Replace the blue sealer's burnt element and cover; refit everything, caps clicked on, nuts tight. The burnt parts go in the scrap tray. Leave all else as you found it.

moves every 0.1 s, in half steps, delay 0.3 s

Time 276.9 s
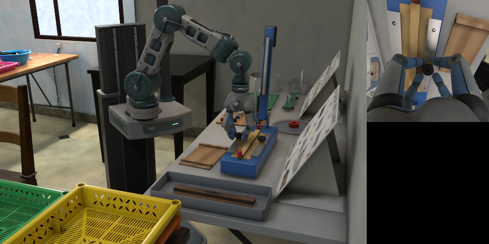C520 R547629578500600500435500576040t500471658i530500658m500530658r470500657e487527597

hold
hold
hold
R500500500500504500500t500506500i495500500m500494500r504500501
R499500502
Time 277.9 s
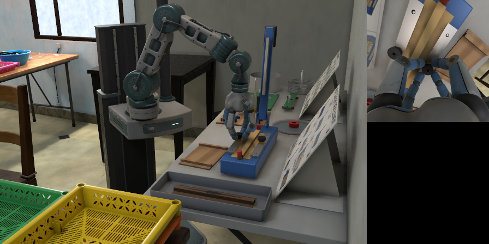C520 R547629579500600500424500565027t500478658i524500658m500523658r475500658e487527597

R500502500500542500500t500508497i492500496m500491496r507500497
R500502500500572500500t500518493i478500488m500477488r521500489e499504497
R500500500500598500500t500524488i467500480m500467480r531500480
R500500500500610500500t500526485i463500475m500462475r535500476
R500500500500614500500i464500476m500463475
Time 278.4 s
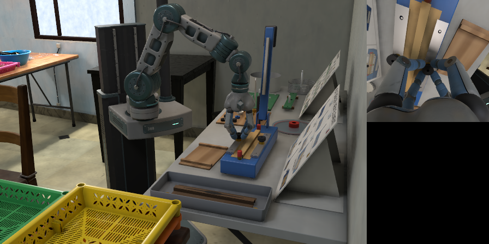C520 R547629578500600500452500587023t500480658i521500658m500521658r479500658e487527597

R499500502500614500500
R500500500500612500500
R502500501500612500500
R502500501500614500500
R502500501500614500500
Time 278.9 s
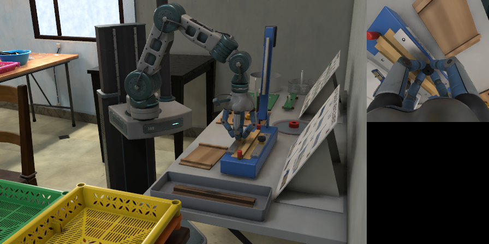C520 R547629578500600500550500587021t500481657i520500657m500520658r480500657e488527597

R502500501500612500500
R502500501500612500500
R502500501501612498500
R502500501500612500500
R502500501500612500500
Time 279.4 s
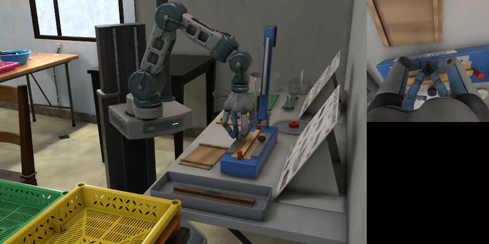C520 R547629578500600500600500500021t500481657i520500657m500520658r480500657e489525598

R502500501500614500500e500500500
R500500500500614500500
R501500498500612500500
R501500498500612500500
R500500500498614499500
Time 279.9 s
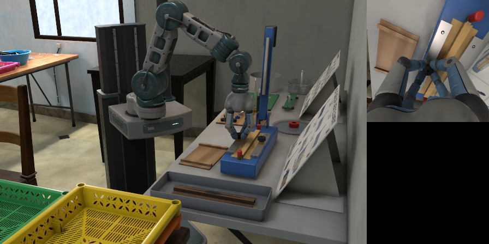C520 R547629579500600500551500414021t500481657i520500657m500520658r480500657e489525599

R500500500500614500500
R500500500500612500500
R500500500500612500500
R500500500500614500500
R500500500500614500500
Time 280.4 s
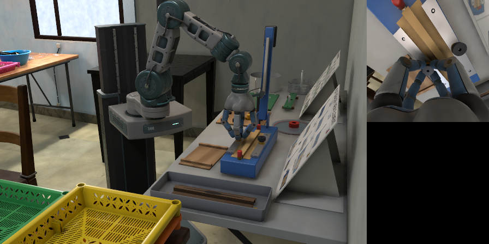C520 R547629579500600500451500413021t500481657i520500657m500520658r480500657e491524601

R500500500500612500500
R500500500499604502500e504500506
R500500500499566502500
R500500500500526500500
hold
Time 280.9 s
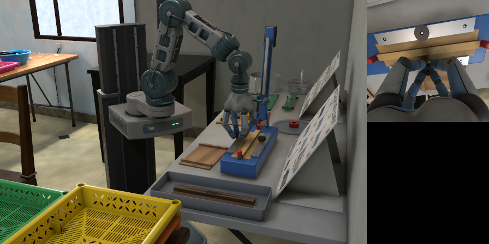C520 R547629579500600500400500496021t500481657i520500657m500520658r480500657e492523603

hold
R500500500500496500500t500519490i472500483m501471482r527500483
R500500500500490500500t500506497i490500495m500490495r510500495
R500500500500468500500t500499500i501500500m500501500r499500500
R500500500500444500500t500497500i503500500m500503500r497500500
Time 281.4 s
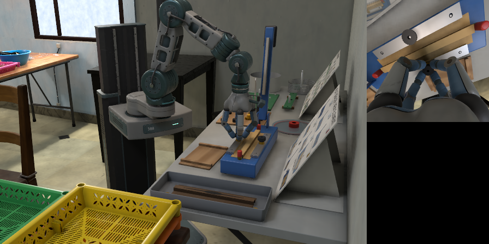C520 R547629578500600500400500507021t500481657i520500657m500520658r480500657e492523603

R500500500500418500500t500495500i505500500m500505500r495500500
R500500500500398500500t500491499i509500499m500508499r491500499
R500500500500388500500i507500499
R498500499500386500500t500496500i504500500m500504500r496500500
R500500500500388500500m500501500
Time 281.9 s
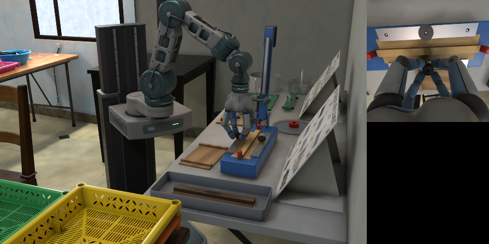C520 R547629579500600500413500450033t500474657i526500658m500526658r474500658e492524602

R500500500500388500500
R500500500502388501500
R500500500502388501500
R500500500500388500500
R500500500500386500500
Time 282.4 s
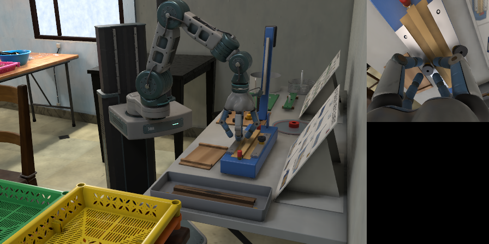C520 R547629579500600500499500400041t500470657i530500658m500530658r470500657e490524600

R498500499500386500500
R500500500500388500500
R500500500500388500500
R500500500500388500500
R500500500502388501500
